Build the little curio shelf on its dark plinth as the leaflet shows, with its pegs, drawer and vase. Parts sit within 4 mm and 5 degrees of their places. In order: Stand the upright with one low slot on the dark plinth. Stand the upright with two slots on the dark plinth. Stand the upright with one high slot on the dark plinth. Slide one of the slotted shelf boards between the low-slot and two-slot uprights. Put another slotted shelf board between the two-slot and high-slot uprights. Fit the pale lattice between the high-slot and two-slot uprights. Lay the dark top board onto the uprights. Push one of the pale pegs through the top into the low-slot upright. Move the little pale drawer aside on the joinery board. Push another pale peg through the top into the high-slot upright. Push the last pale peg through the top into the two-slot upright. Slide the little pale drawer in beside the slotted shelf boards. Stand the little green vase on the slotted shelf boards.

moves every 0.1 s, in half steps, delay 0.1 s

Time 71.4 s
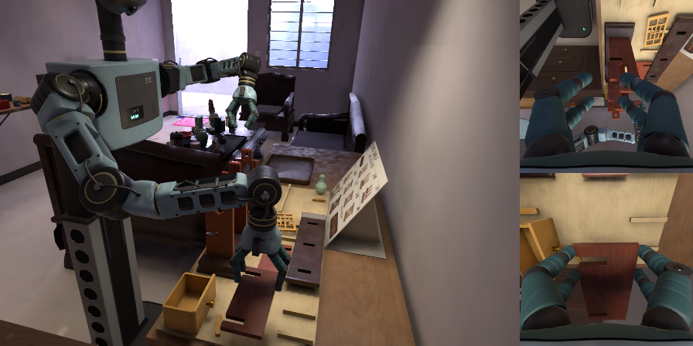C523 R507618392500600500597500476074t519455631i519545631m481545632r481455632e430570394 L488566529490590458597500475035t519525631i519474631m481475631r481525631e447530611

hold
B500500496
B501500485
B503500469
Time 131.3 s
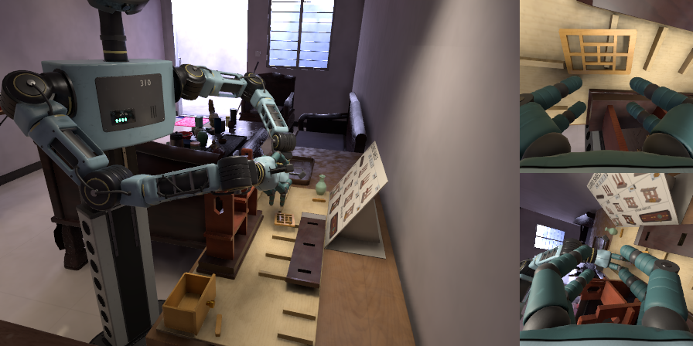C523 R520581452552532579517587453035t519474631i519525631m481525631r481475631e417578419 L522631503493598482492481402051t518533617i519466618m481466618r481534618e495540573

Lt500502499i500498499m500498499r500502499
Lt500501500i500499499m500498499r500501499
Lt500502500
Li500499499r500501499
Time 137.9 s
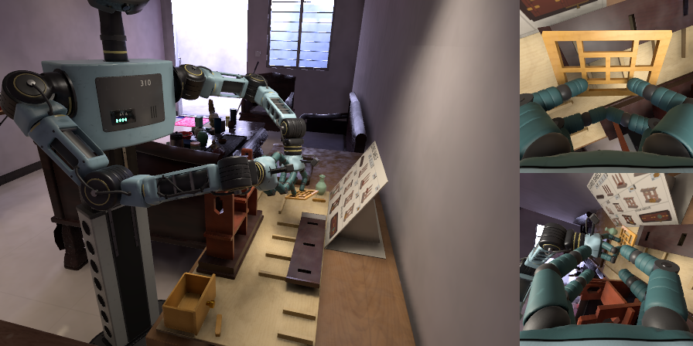C523 R520581451552532579517587453035t519474631i519525631m481525631r481475631e417578419 L535614491506597475442483420042t519531615i519472613m481494608r481506608e497539570

L496430463490562471500
L483438468490562471500
L469450472490560471500
L452460476490560471500
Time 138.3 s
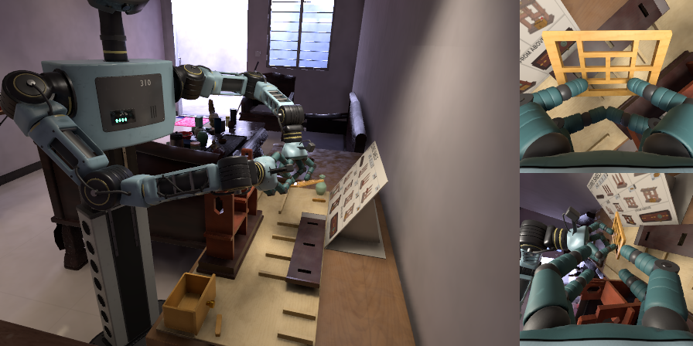C523 R520581452552532579517587453035t519474631i519525631m481525631r481475631e417578419 L536602485512593466415492448042t519531615i519472613m481494608r481506608e496537571

L443470479490558471500
L446478484492550475500
R497498503 L458484488494538482500
R504504511 L474490491495522491500
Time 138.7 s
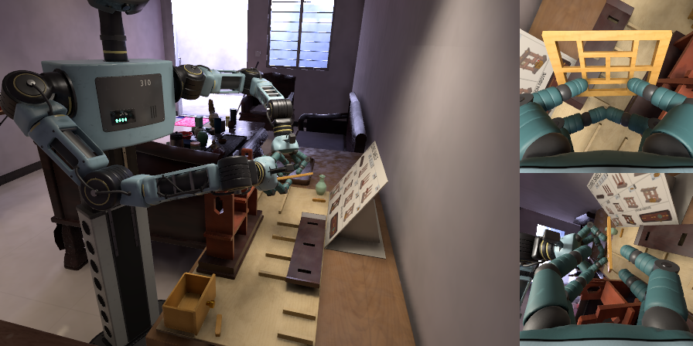C523 R520581452552532579517587453035t519474631i519525631m481525631r481475631e417578419 L528596481515589457402506479042t519531615i519472613m481494608r481506608e493534575

R512508523
R522514536
R527516546e521480512
R527516548e522476505
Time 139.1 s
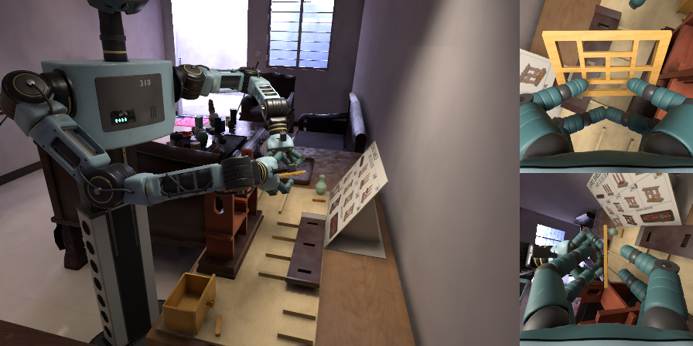C523 R522582455552532579517587454035t519474631i519525631m481525631r481475631e418577421 L525595480514587454401510489042t519531615i519472613m481494608r481506608e492534577

R524516543e520476501
R517514532e519480502
R512510523e515482504
R506504515e510488503
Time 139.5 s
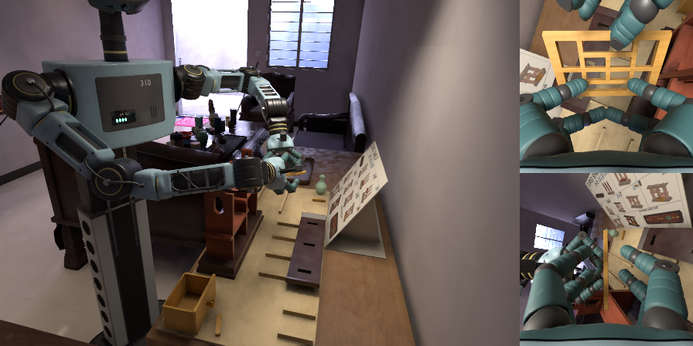C523 R527585463552532579517587454035t519474631i519525631m481525631r481475631e422574422 L525595480514587453401510488042t519531615i519472613m481494608r481506608e492534577

hold
hold
hold
hold
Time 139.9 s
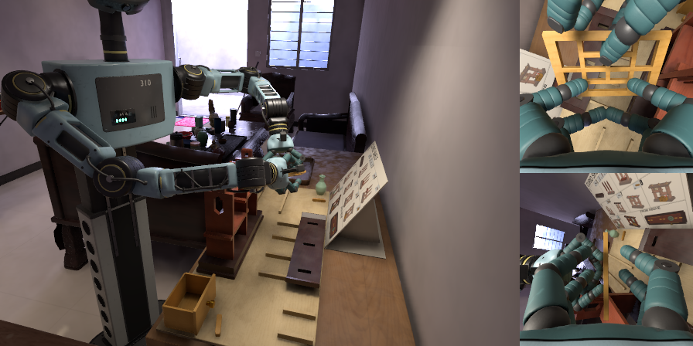C523 R528586465552532579517587453035t519474631i519525631m481525631r481475631e423572422 L525595480514587453401510488042t519531615i519472613m481494608r481506608e492534577

hold
Rt500504500i500495500m500495500r500505500
hold
Rt500504500m500495500r500505500
Rt500504500i500495500m500495500r500505500
Rt500504500i500495500m500495500r500505500
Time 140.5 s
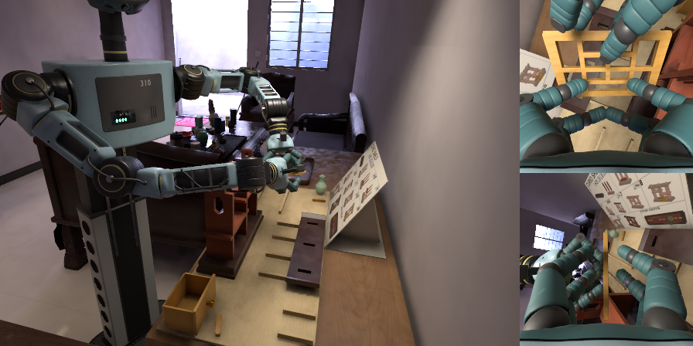C523 R528586465552532579517587453027t519478631i519521631m481521631r481479631e423572422 L525595480514587453401510488042t519531615i519472613m481494608r481506608e492534577

Rt500504500i500495500m500495500r500505500
Rt500504500i500495500m500495500r500505500
Rt500504500i500495500m500495500r500505500
Rt500504500i500495500m500495500r500505500
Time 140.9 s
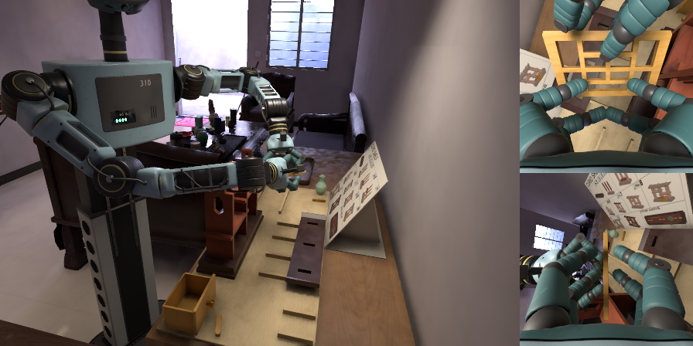C523 R528586465552532579517587453017t519483631i519516631m481515631r481484631e423572422 L525595480514587453401510488042t519531615i519472613m481494608r481506608e492534577

Rt500504500i500495500m500495500r500505500
Rt500504500i500495500m500495500r500505500
Rt500504500i500495500m500495500r500505500
Rt500504500i500495500m500495500r500505500
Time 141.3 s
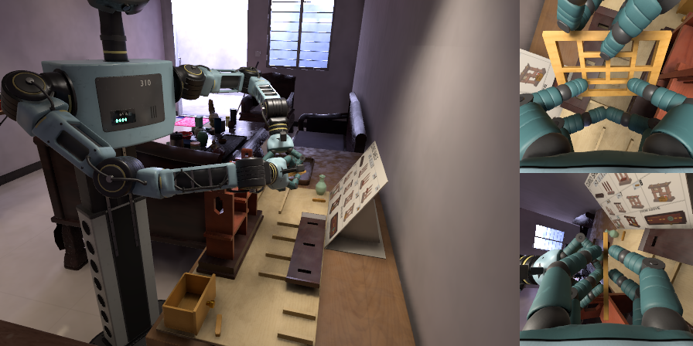C523 R528586465552532579517587453006t519488631i519510631m481510631r481490631e423572422 L525595480514587453401510488042t519531615i519472613m481494608r481506608e492534577

Rt500504500i500495500m500499500r500501500
Rt500504500i500497500m500500499r500500499
Rt500505500m500500499
Rt500503499i500494497m500492497r500509497
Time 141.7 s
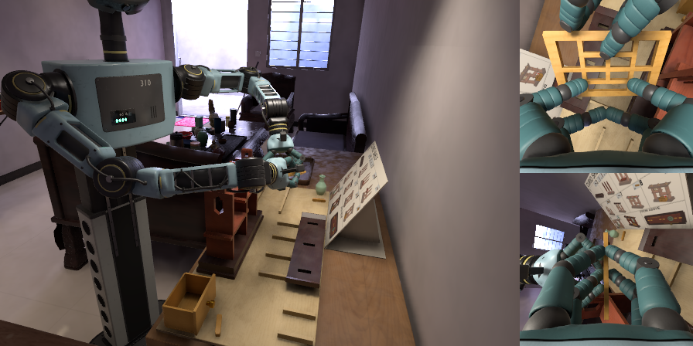C523 R528586464552532579517587453000t519492631i519506632m481509631r481491632e423572422 L525595480514587453401510488042t519531615i519472613m481494608r481506608e492534577

Rt500502498i500494497r500508497
Rt500502498i500493497m500492498r500508498
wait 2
Ri500495498
Lt500496499i501506497m500503498r500497498
Lt500499499i500502499m500501499r500499499
Lt500502502i500498502m500499500r500501500
Rt500502499 Lt500506504i500494505m500497500r500503500
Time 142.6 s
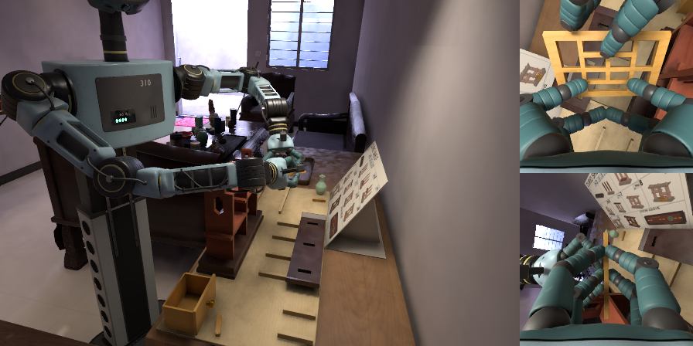C523 R528586464552532579517587453000t519492631i519505631m481507632r481493632e423572422 L525595480514587453401510488042t519531615i519472613m481494608r481506608e492534577

Ri500496498 Lt500508508i500491507m500494500r500506500
Lt500513514i500486516m500478505r500522505
Lt500510512m500473511r500527511
Lt500504507i500494507
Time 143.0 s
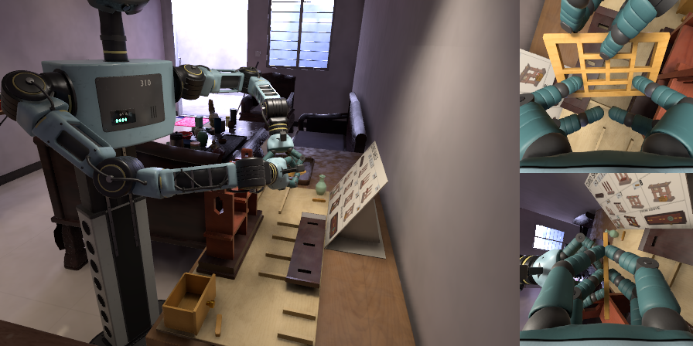C523 R528586465552532579517587453000t519492631i519505631m481507632r481493632e423572422 L525595480514587453401510488061t519540624i519463621m481486609r481513609e492534577

Lt500503503i500495503
L497500500t500498493i500500491r500506502
Lt500497491i500501491
Lt500497491i500501491
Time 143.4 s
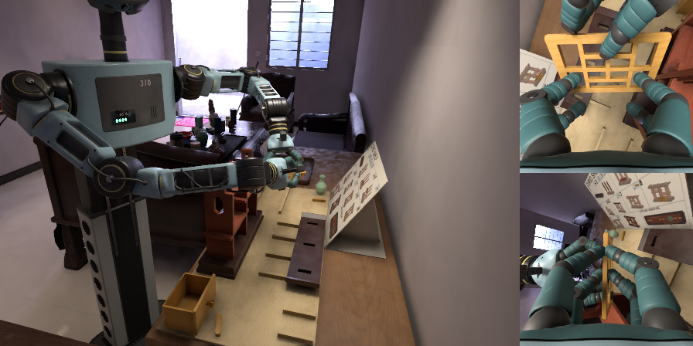C523 R528586464552532579517587453000t519492631i519505631m481507632r481492632e423572422 L525595480514587453401510488064t519541630i519462628m481465619r481535619e492534577

Lt500497496i500501500m500502499r500498499
Rt500502499 Lt500493500i500510499m500510497r500490497
Lt500499498i500501498m500499500r500501500
L494496501t500498499i500503498m500502499r500497499
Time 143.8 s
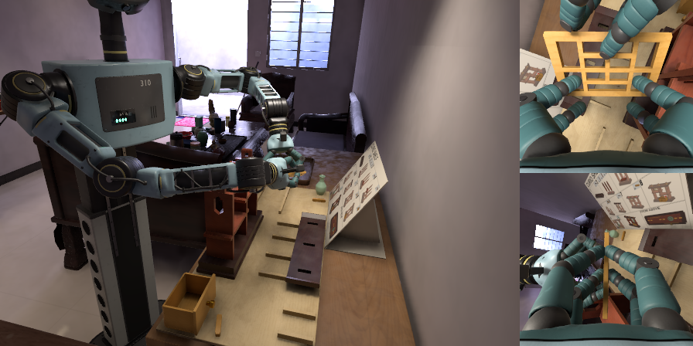C523 R528586465552532579517587453000t519492631i519505631m481507632r481493632e423572422 L525595480514587453401510488056t519537622i519464622m481467618r481533618e492534577

L496494502t500494498i500508498m500505499r500494499
L495492503t500493499i500511498m500509498r500491498
L495486506t500497499i500505499m500505499r500495499
Rt500502499i500497498 L493476512t500501499i500500499m500500499r500500499
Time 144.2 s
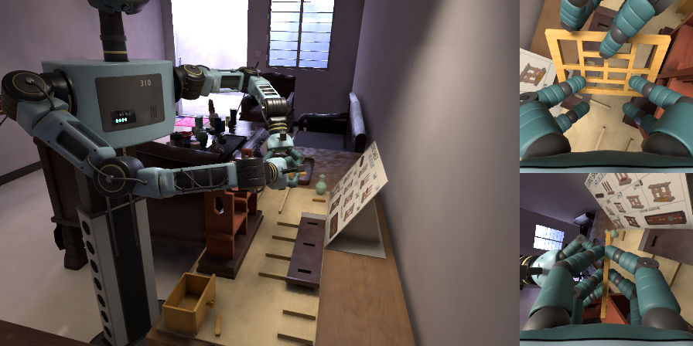C523 R528586465552532579517587453000t519492631i519505631m481507632r481493632e423572422 L525594480514587453401510489046t519532620i519471619m481472617r481527617e492533577

L492464519t500502498i500497499m500496501r500505501
L489454522t500505499i500491500m500490502r500511502
L489452522
L492466516
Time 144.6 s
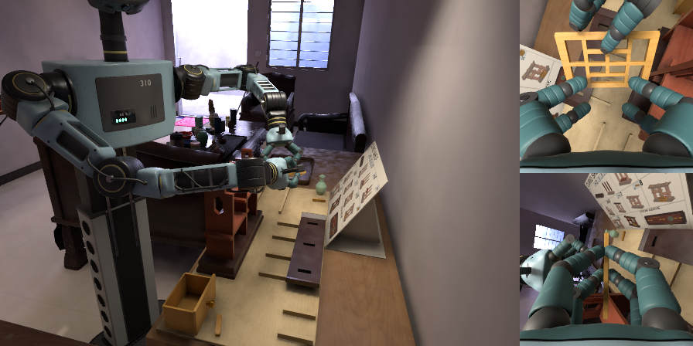C523 R528586465552532579517587453000t519492630i519505630m481507632r481493632e423572422 L524589483514587453401510488048t519534619i519469618m481470617r481530617e489531580

hold
Li500499500r500501501
hold
L497498500
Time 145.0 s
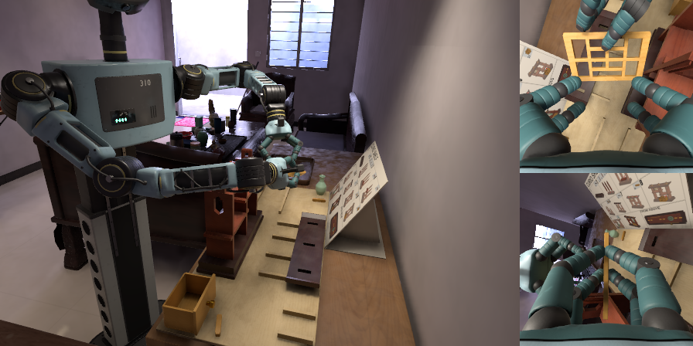C523 R528586465552532579517587453000t519492630i519505630m481507632r481493632e423572422 L523585485514587453401510488057t519537619i519464619m481464618r481536618e487529581

hold
hold
Lt500503503i500496503m500496503r500503503
Lt500513509i500487509m500487509r500512509
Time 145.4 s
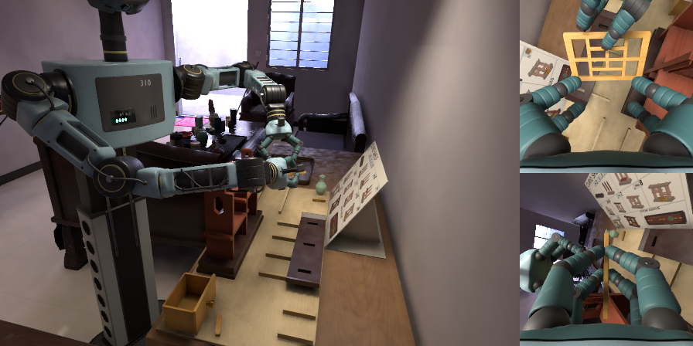C523 R528586465552532579517587453000t519492630i519505630m481507632r481493632e423572422 L523585485514587453401510488057t519537619i519463619m481464618r481537619e487529581

Lt500522512i500478512m500477512r500522512
Lt500523509i500475509m500475509r500525509
Lt500514504i500483505m500483505r500517504
Lt500508500i500491501m500490501r500510500
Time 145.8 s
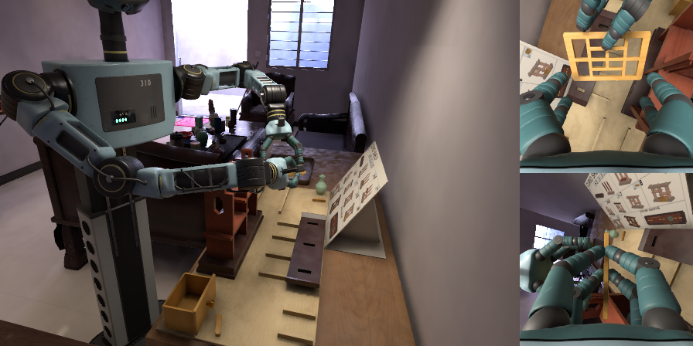C523 R528586465552532579517587453000t519492630i519505630m481507632r481493632e423572422 L523585485514587453401510488105t519561631i519440631m481440630r481560631e487529581

Lr500504500
hold
L498496499
L511490496
L529478493
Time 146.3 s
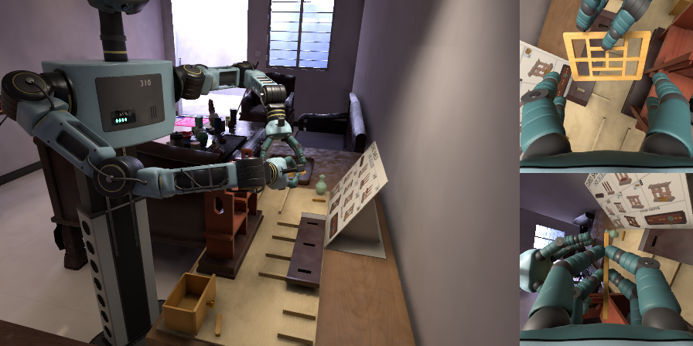C523 R528586465552532579517587453000t519492630i519505630m481507632r481493632e423572422 L523585485514587453401510488112t519566631i519434631m481433631r481566631e487529581

L556462489
L581446484
L599436480
L606432478e554514441
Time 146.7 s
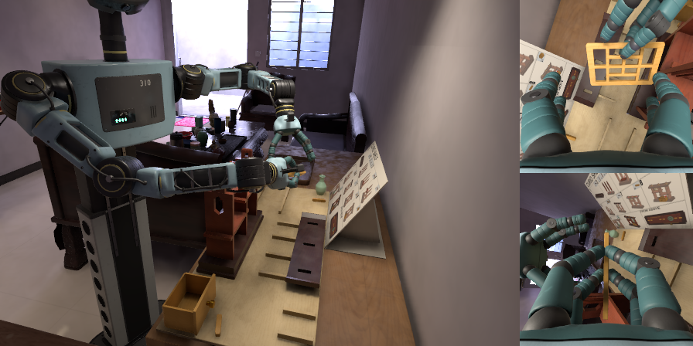C523 R528586465552532579517587453000t519492630i519505630m481507632r481493632e423572422 L532580484514587454401510489112t519566631i519434631m481433631r481566631e491531578

L606430478501500498500e553510435
R496498502 L602430480e552500431
R493490515495494496500 L584442483
R490476531489488491500e511486499 L563454487
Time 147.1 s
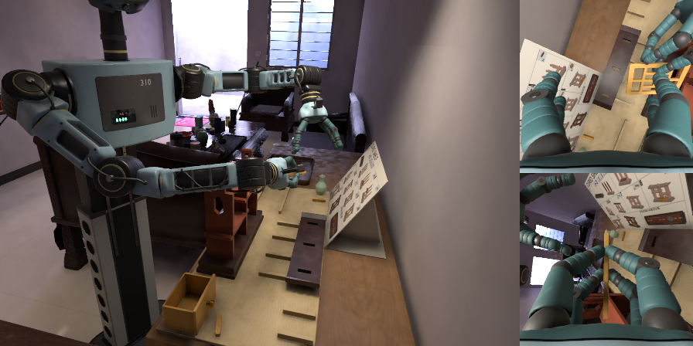C523 R528586465552532579517587453000t519492630i519505630m481507632r481493632e423572422 L551568480513588454401509489112t519566631i519434631m481433631r481566631e500533567

R484458560480478483500e520472498 L536472494
R480442587472468477500e531456500 L515486497
R476434602466462475500e539440503 L503494500
R472430604465458474500e543428507
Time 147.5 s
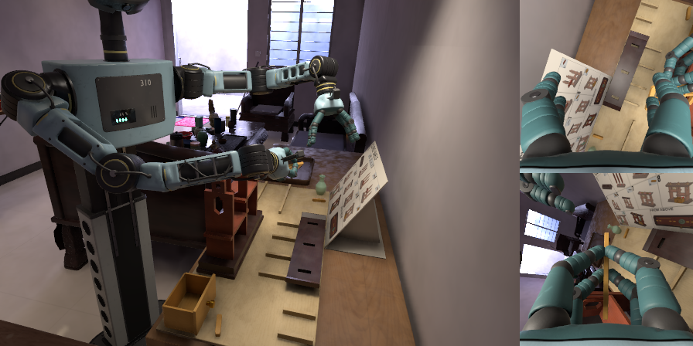C523 R527580473546536581529580448000t519492630i519505630m481507632r481493632e425569422 L559563478514588454401510489112t519566631i519434631m481433631r481566631e504532561

R467438587463458472500e539430509
R461448566463456472500e532438511
R456458550462456471500e527440504
R453462539462456471500e523442501
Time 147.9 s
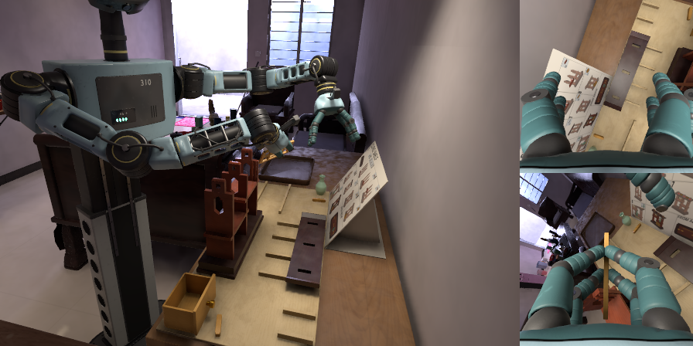C523 R522570489533548581555561442000t519492630i519505630m481507632r481493632e431558423 L560563479514588454401510489112t519566631i519434631m481433631r481566631e504532561

R451466532462456471500e519448502
R450470526462456471500e516452506
R444480511460454473500
R441490490460456473500
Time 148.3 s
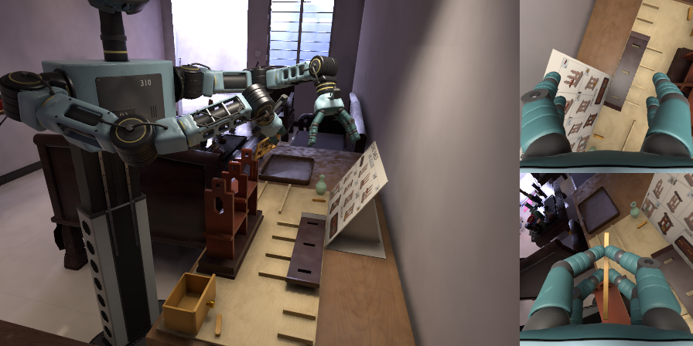C523 R514565495522562576578536448000t519492630i519505630m481507632r481493632e434550422 L560563478514588454401510489112t519566631i519434631m481433631r481566631e504532561

R435500469462456474500
R433508458463458472500
R441516459469464477500
R454522467477472484500
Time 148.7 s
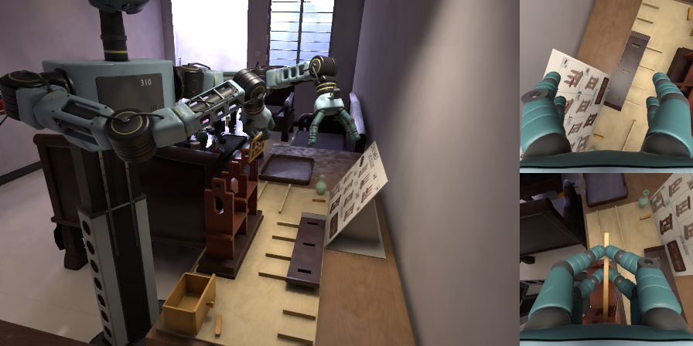C523 R504564492515575564593511465000t519492630i519505630m481507632r481493632e434547417 L560563478514588454401510489112t519566631i519434631m481433631r481566631e504532561

R471524481486482491500
R485520493
R494514498
hold
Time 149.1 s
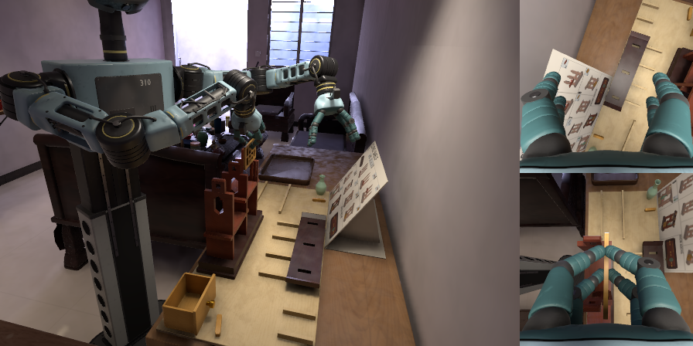C523 R498568488513580558597501477000t519492630i519505630m481507632r481493632e432548413 L559563478514588454401510489112t519566631i519434631m481433631r481566631e504532561

hold
hold
hold
R496498499498500499500
hold
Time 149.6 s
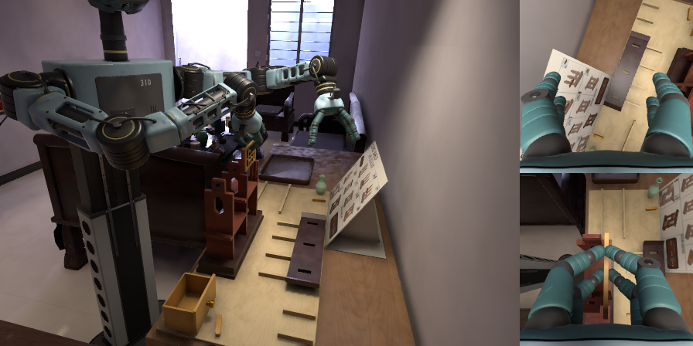C523 R498569487513580558597501477000t519492630i519505630m481507632r481493632e432548413 L560563478514588454401510489112t519566631i519434631m481433631r481566631e504532561

hold
R494500501
R496502502t500501499
R496506502
R496510502
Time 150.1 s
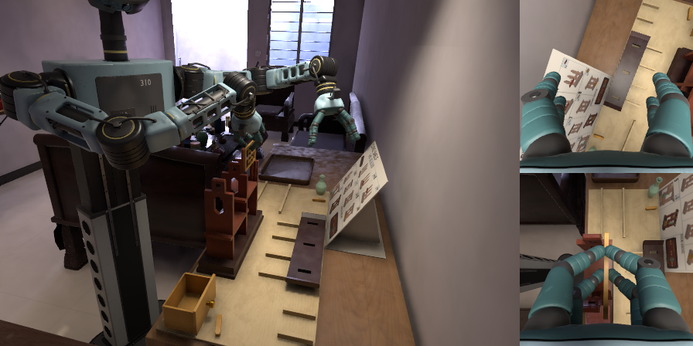C523 R498569487513581558597500477000t519492630i519505630m481507632r481493632e432548412 L560563478514588454401510489112t519566631i519434631m481433631r481566631e504532561

R496512502
R496512502499500502500
R497512500t500502500
R497512500
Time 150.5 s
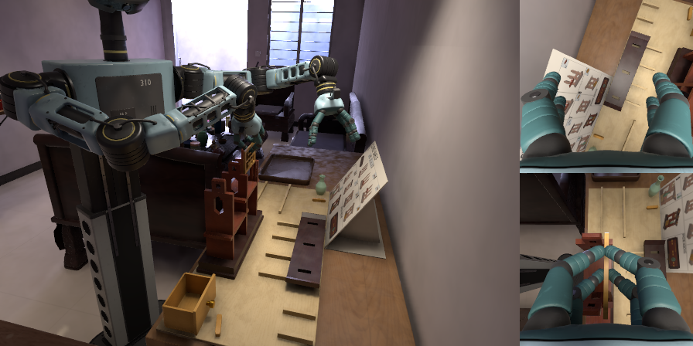C523 R498572488513581557597501477000t519491630i519505630m481507632r481493632e432549413 L560563478514588454401510489112t519566631i519434631m481433631r481566631e504532561

R496512499
R496512499
R496514499t500502499
R496514499
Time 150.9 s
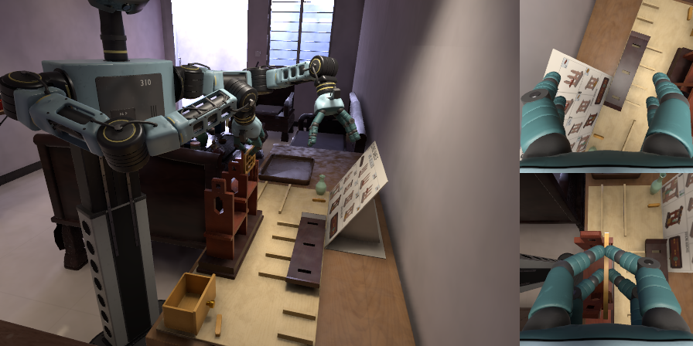C523 R498574488512581557597501477000t519492631i519505630m481507632r481493632e431550413 L560563478514588454401510489112t519566631i519434631m481433631r481566631e504532561

R496514499
R496512499
R497512500
R497512500
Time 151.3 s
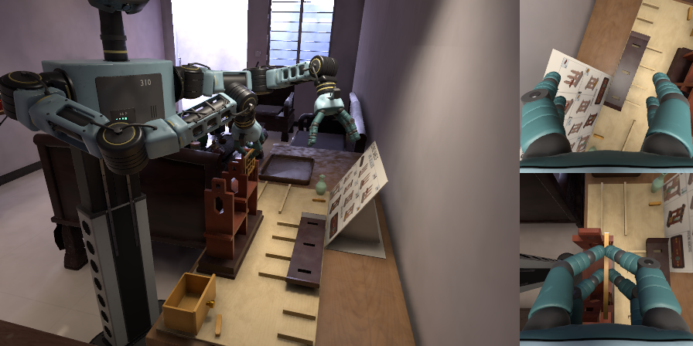C523 R498577488512581557597501477000t519492630i519505630m481507632r481493632e431552413 L560563478514588454401510489112t519566631i519434631m481433631r481566631e504532561

R497514500
R496514499
R496514499
R496512499
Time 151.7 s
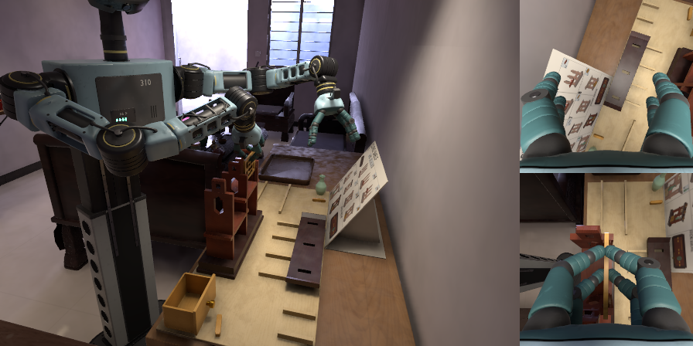C523 R498579488512581557597501477000t519492630i519505630m481507632r481493632e431553413 L560563478514588454401510489112t519566631i519434631m481433631r481566631e504532561

R497512500
R497512500
R494514501
R494514501
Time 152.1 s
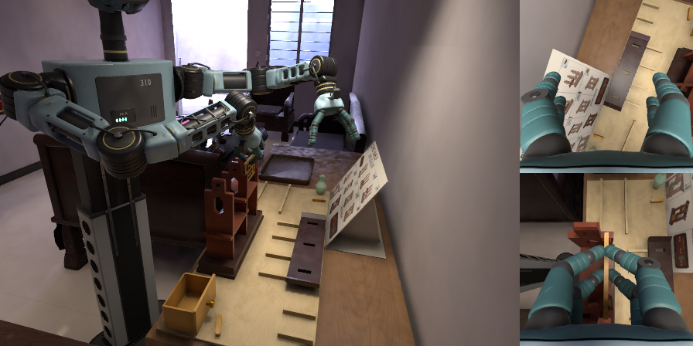C523 R498581488512581557597501477000t519492630i519505630m481507632r481493632e430554413 L560563478514588454401510489112t519566631i519434631m481433631r481566631e504532561

R496512499
R496512499
R497512500
R497514500
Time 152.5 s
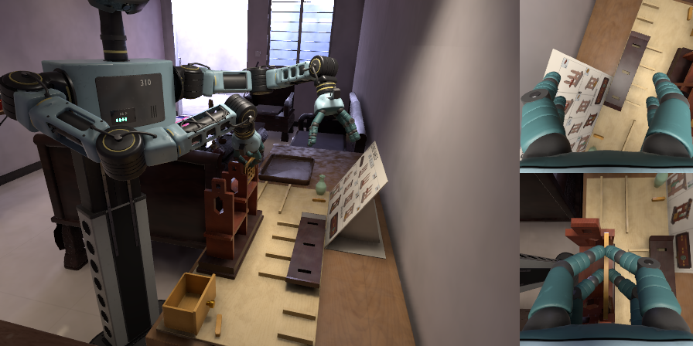C523 R498584488512581557597501477000t519492630i519505630m481507632r481493632e430555413 L560563478514588454401510489112t519566631i519434631m481433631r481566631e504532561

R497512500
R496512499
R496512499
R496514499
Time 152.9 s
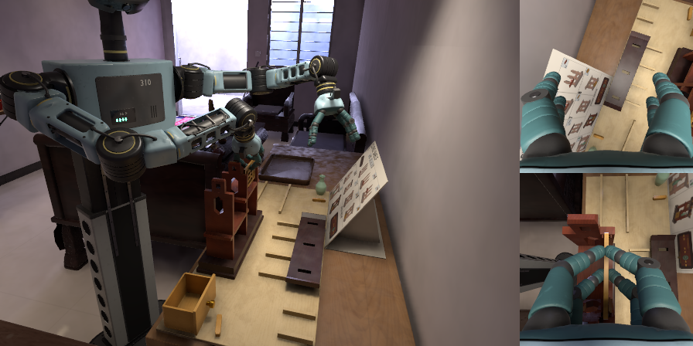C523 R498586488512581557597501477000t519492630i519505630m481507632r481493632e429556413 L560563478514588454401510489112t519566631i519434631m481433631r481566631e504532561

R496514499
R496514499e501498498
R496512499e501498498
Rr500507497
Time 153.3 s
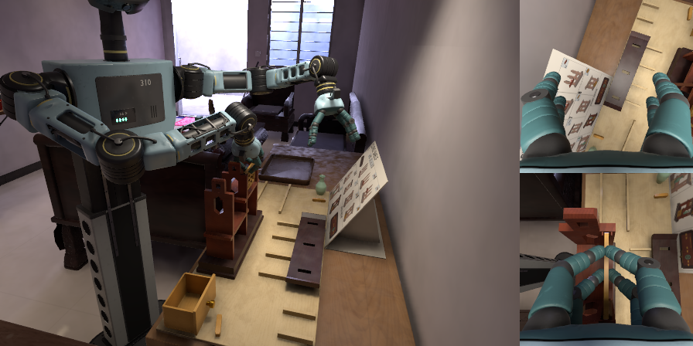C523 R498589488512581557597501477000t519492630i519505630m481507632r481493632e429557413 L560563478514588454401510489112t519566631i519434631m481433631r481566631e504532561

hold
hold
Rt500501499i500497499m500494497 L494518495504502501500t500495500i500505500m500506500r500495500
R497500500t500497500i500503500m500499498r500501498 L489542488509506502500
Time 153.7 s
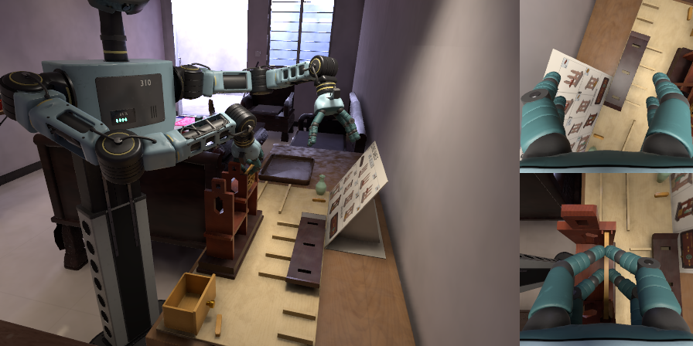C523 R498590488513581557597501477000t519492630i519505630m481507632r481493632e429557413 L560563478514588454401510489112t519566631i519435631m481434631r481566631e504533561

Rt500491501i500511501m500507499r500493499 L482578478517512501500t500495500i500505500m500505500
Rt500489501i500515501m500511500r500488500 L477604468523514501500t500499500i500501500r500499500
Rm500512500r500488500 L474624463526518503500t500494501i500509502m500509502r500491502
Rm500507500r500493500 L472630461529518503500t500499500i500501500m500501500r500498500
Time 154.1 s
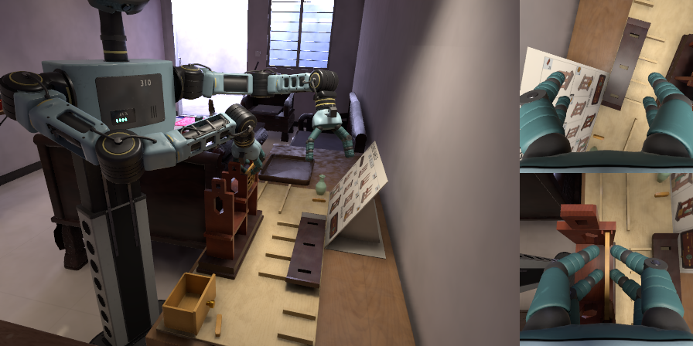C523 R498590488512581557597501477017t519482631i519515631m481514631r481486631e429557413 L557577475510592462401510496105t519560631i519440631m481440631r481561631e505535557

R496488499 L471632463529518503500t500496501i500506501m500507501r500494501
R496474499i500501500 L468634463529518503500t500502499i500497499m500497499r500502499
R494452498 L468632463529518503500
R491432492t500501500i500499500 L469632462529518503500
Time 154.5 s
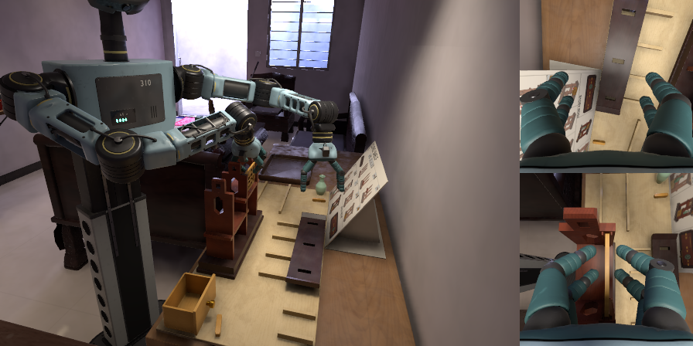C523 R498588488512581557597501477024t519480631i519520631m481519631r481481631e429556413 L553600468504597478401506509099t519558631i519443632m481443632r481557632e508541547

R478414477 L471632463529518503500t500501500
R465404461 L471628463527518502500
R454396446 L476606470523516501500
R449394440 L481578476516512500500
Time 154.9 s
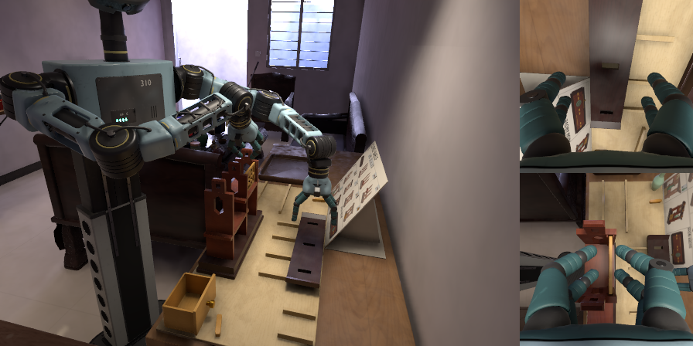C523 R495573483513581557597501477022t519481631i519519631m481519631r481481631e429552409 L548623462500600494402501520103t519560631i519441631m481441631r481559631e509549532

R454410446 L487542487508506499500
R463432459 L491518495
R477460478 L496504499501500498500
R488480493500498500500
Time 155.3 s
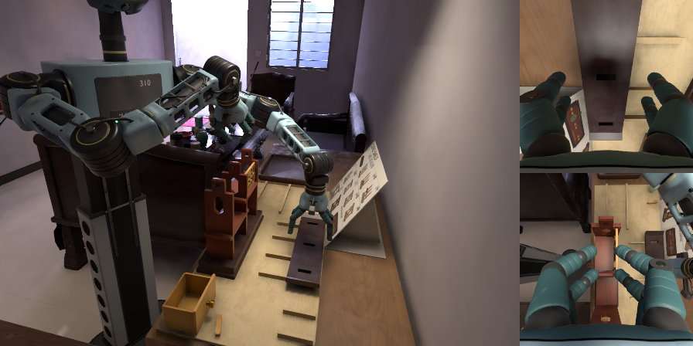C523 R488559475513581557597501477022t519481631i519519631m481519631r481481631e427547401 L546631460500600500403500524103t519560631i519441631m481441631r481559631e508553523

R494494498
hold
hold
hold
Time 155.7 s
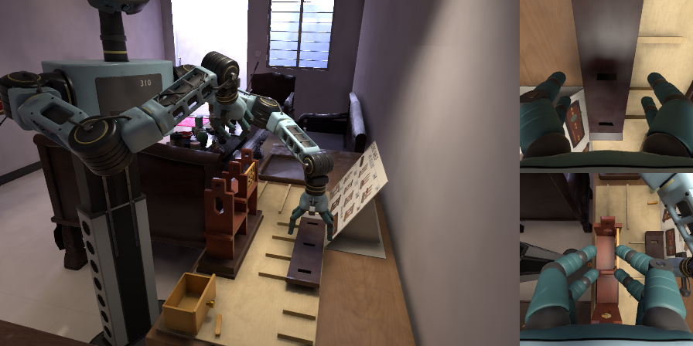C523 R487558474513581557597501477022t519481631i519519631m481519631r481481631e426547400 L547631460500600500403500524103t519560631i519441631m481441631r481559631e508554523

L496512502
L497528503
L497544503
L499550502
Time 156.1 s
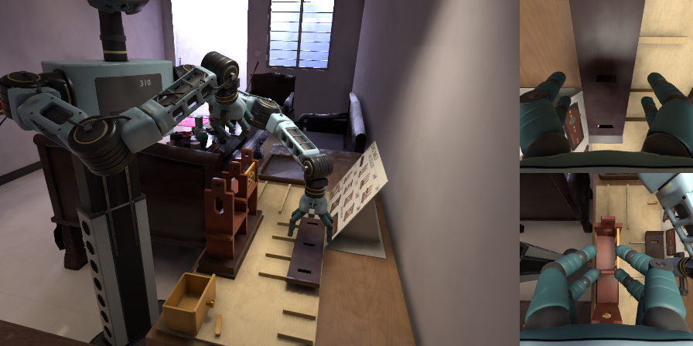C523 R487558474513581557597501478022t519481631i519519631m481519631r481481631e426547400 L546634460500600500403500524103t519560631i519441631m481441631r481559631e507554522

L497548500
L496540502
L494530501
L496524502
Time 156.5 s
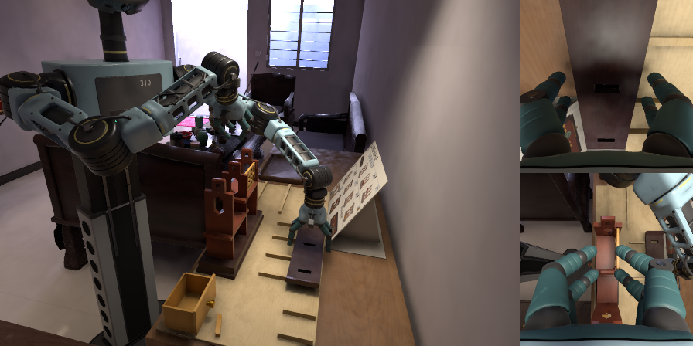C523 R487558474513581557597501478022t519481631i519519631m481519631r481481631e426547400 L547642460500600500403500524103t519560631i519441631m481441631r481559631e506558519

L497514500
hold
hold
hold
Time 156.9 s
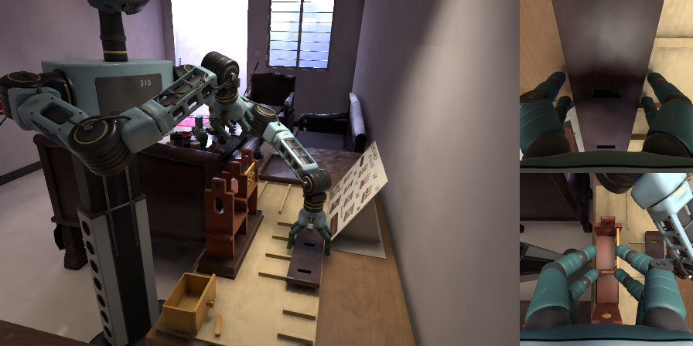C523 R487558474513581557597501478022t519481631i519519631m481519631r481481631e426547400 L547645460500600500403500524103t519560631i519441631m481441631r481559631e505559518

Lt500494500i500505500m500506500r500495500
Lt500495501i500504501m500505501r500496501
Lt500486502i500521502m500521502r500479502
Lt500496500i500504500m500504500r500497500
Lt500501499m500498499r500504499
